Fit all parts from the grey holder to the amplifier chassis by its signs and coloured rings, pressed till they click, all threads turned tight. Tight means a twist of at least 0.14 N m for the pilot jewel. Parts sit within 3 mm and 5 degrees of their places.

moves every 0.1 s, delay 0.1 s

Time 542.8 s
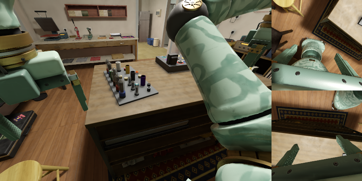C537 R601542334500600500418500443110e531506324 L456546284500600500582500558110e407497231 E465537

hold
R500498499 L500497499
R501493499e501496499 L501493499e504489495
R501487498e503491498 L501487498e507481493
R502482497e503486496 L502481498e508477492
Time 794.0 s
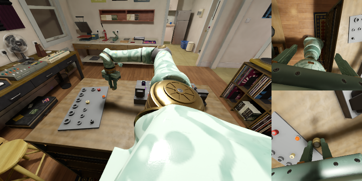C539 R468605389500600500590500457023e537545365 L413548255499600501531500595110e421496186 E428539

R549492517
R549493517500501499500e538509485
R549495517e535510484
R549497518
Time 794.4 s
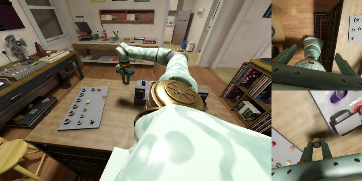C539 R490601395500600500590500456023e552548359 L413548255499600501531500595110e421495186 E428539

R549498518
R550498517500501500500
R549499517
R549500518e522501485
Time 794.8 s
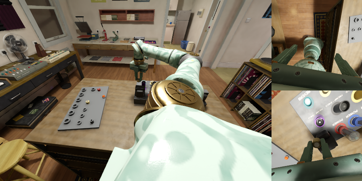C539 R512599402499600500589501455023e564548352 L413548255499600501531500595110e421495186 E428539

R549500518500501499500e519501485
R549501517
R549502517
R548502517
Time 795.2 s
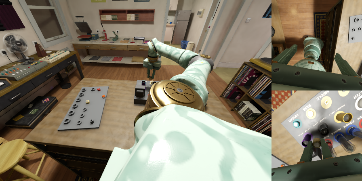C539 R532598408500600500589500454023e568548349 L413548255499600500531500595110e421495186 E428539

R549504518
R549507518500501500500e506500495
R548510517e503504498
R544515516
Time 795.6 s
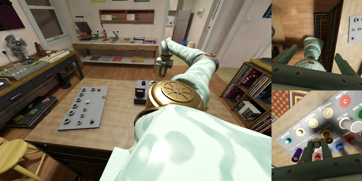C539 R554600415499600500589501454023e570547347 L413548255499600501531500595110e421495186 E428539

R539519515
R526522512
R513522508
R505516505
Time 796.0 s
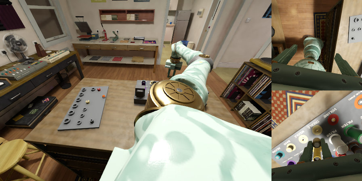C539 R571607420499600500589501454023e567549350 L413547255499600501531500595110e421495186 E428539

R501508504500500499500
R499504503
hold
R500502503
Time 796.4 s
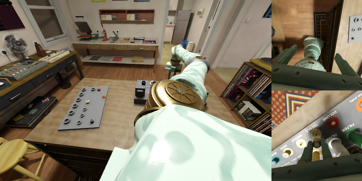C539 R572611420501600500589500454023e566551350 L413547255499600501531500595110e421495186 E428539

hold
R500503503
R501509506
R502515509
R501516508
